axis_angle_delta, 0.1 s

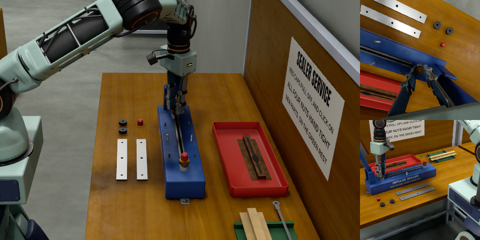R 462 346 101, 0 6 -100, -60 80 5, 24. Base. Camera 324 -1058 806, 10 88 -47, 100 -9 4

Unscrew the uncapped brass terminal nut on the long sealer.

rotation: 0.02 0.11 -0.99 4.5; gripper: 3.9
